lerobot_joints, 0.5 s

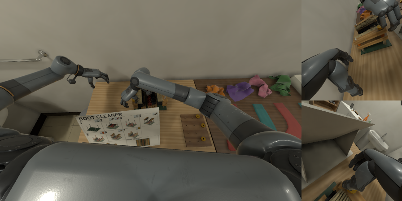R joints 51 15 -64 87 80 -68 -51, 421 155 156, 0 0 -100, -51 86 0, 43, tips 20 14 124, 26 73 125, 6 73 124, -13 40 66. L joints 29 80 -54 75 -49 48 102, 541 379 193, 0 0 -100, -58 82 0, 82, tips 17 2 124, 28 -96 125, 6 -96 125, -13 -41 66. Torso joints 783. Base. Head 4 60. Camera 116 3 741, 50 4 -87, 7 -100 0
{"right_j1.pos": 51.0, "right_j2.pos": 14.6, "right_j3.pos": -64.0, "right_j4.pos": 87.5, "right_j5.pos": 79.7, "right_j6.pos": -68.4, "right_j7.pos": -51.4, "right_grip.pos": 45, "right_thumb_x.pos": 19.7, "right_thumb_y.pos": 13.5, "right_thumb_z.pos": 124.5, "right_index_x.pos": 25.9, "right_index_y.pos": 72.8, "right_index_z.pos": 124.8, "right_middle_x.pos": 5.6, "right_middle_y.pos": 72.7, "right_middle_z.pos": 124.1, "right_ring_x.pos": -13.1, "right_ring_y.pos": 40.3, "right_ring_z.pos": 66.4, "left_j1.pos": 29.4, "left_j2.pos": 79.8, "left_j3.pos": -53.6, "left_j4.pos": 75.4, "left_j5.pos": -49.3, "left_j6.pos": 48.2, "left_j7.pos": 101.6, "left_grip.pos": 85, "left_thumb_x.pos": 16.6, "left_thumb_y.pos": 2.4, "left_thumb_z.pos": 123.7, "left_index_x.pos": 28.0, "left_index_y.pos": -95.7, "left_index_z.pos": 124.9, "left_middle_x.pos": 5.6, "left_middle_y.pos": -96.1, "left_middle_z.pos": 124.7, "left_ring_x.pos": -13.1, "left_ring_y.pos": -40.7, "left_ring_z.pos": 66.4, "t1.pos": 782.6, "forward.pos": 0.0, "left.pos": 0.0, "turn_left.pos": 0.0, "pan.pos": 4.0, "tilt.pos": 60.0}

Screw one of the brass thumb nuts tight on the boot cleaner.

{"right_j1.pos": 54.6, "right_j2.pos": 9.7, "right_j3.pos": -62.1, "right_j4.pos": 77.0, "right_j5.pos": 82.3, "right_j6.pos": -69.2, "right_j7.pos": -56.6, "right_grip.pos": 34, "right_thumb_x.pos": 16.5, "right_thumb_y.pos": 23.3, "right_thumb_z.pos": 123.3, "right_index_x.pos": 26.1, "right_index_y.pos": 73.3, "right_index_z.pos": 124.8, "right_middle_x.pos": 5.6, "right_middle_y.pos": 72.8, "right_middle_z.pos": 124.1, "right_ring_x.pos": -13.3, "right_ring_y.pos": 40.2, "right_ring_z.pos": 65.9, "left_j1.pos": 29.4, "left_j2.pos": 79.9, "left_j3.pos": -53.6, "left_j4.pos": 75.7, "left_j5.pos": -49.4, "left_j6.pos": 48.0, "left_j7.pos": 101.9, "left_grip.pos": 86, "left_thumb_x.pos": 16.6, "left_thumb_y.pos": 2.9, "left_thumb_z.pos": 123.7, "left_index_x.pos": 28.1, "left_index_y.pos": -95.7, "left_index_z.pos": 124.9, "left_middle_x.pos": 5.6, "left_middle_y.pos": -96.1, "left_middle_z.pos": 124.7, "left_ring_x.pos": -13.4, "left_ring_y.pos": -40.8, "left_ring_z.pos": 65.9, "t1.pos": 782.6, "forward.pos": 0.0, "left.pos": 0.0, "turn_left.pos": 0.1, "pan.pos": 4.0, "tilt.pos": 60.0}
